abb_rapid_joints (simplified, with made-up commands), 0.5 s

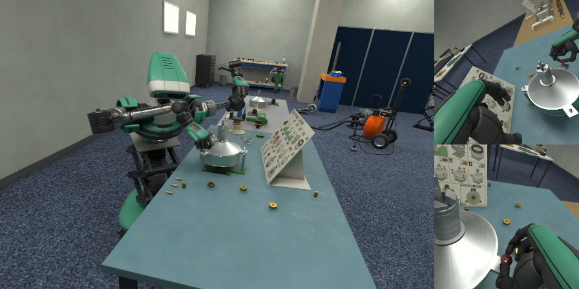R joints 123 37 -81 106 82 -66 64, 571 23 138, -10 33 -94, 96 27 0, 8, tips 18 30 106, 18 62 109, 7 44 68, -10 41 60, -21 41 54. L joints 154 84 -72 117 107 -97 31, 416 299 312, 12 -12 -98, -97 19 -15, 59, tips 15 -10 125, 24 -84 125, 7 -84 125, -10 -40 66, -22 -39 60. Torso joints 79. Base. Camera 1501 -558 598, -76 53 -37, 54 84 8
T_ROB_R: MoveAbsJ [123.0,37.5,-81.5,105.9,81.9,-66.3,63.7], v10, fine, tool0;
T_ROB_R: g_MoveTo 7.7;
T_ROB_R: Set_thumb [17.5,30.2,106.1];
T_ROB_R: Set_index [18.2,61.6,108.7];
T_ROB_R: Set_middle [6.6,44.3,67.5];
T_ROB_R: Set_ring [-10.3,41.4,59.7];
T_ROB_R: Set_little [-21.3,40.7,54.4];
T_ROB_L: MoveAbsJ [153.7,84.4,-72.0,117.3,107.4,-96.9,30.9], v10, fine, tool0;
T_ROB_L: g_MoveTo 58.7;
T_ROB_L: Set_thumb [15.4,-9.9,124.6];
T_ROB_L: Set_index [23.9,-83.6,125.4];
T_ROB_L: Set_middle [6.5,-83.5,125.1];
T_ROB_L: Set_ring [-10.0,-39.9,65.9];
T_ROB_L: Set_little [-21.7,-39.4,59.5];
Set_torso [78.7];
Set_base [0.0,0.0,0.0];

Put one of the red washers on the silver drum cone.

T_ROB_R: MoveAbsJ [122.1,38.0,-81.8,107.0,80.4,-65.1,64.5], v10, fine, tool0;
T_ROB_R: g_MoveTo 5.0;
T_ROB_R: Set_thumb [17.1,31.4,104.9];
T_ROB_R: Set_index [18.8,57.7,107.1];
T_ROB_R: Set_middle [6.7,44.3,66.7];
T_ROB_R: Set_ring [-10.5,41.3,59.5];
T_ROB_R: Set_little [-20.8,40.7,54.7];
T_ROB_L: g_MoveTo 58.5;
T_ROB_L: Set_thumb [15.4,-10.2,124.5];
T_ROB_L: Set_index [23.9,-83.8,125.4];
T_ROB_L: Set_middle [6.5,-83.5,124.9];
T_ROB_L: Set_ring [-10.1,-39.9,66.0];
T_ROB_L: Set_little [-21.1,-39.5,58.6];
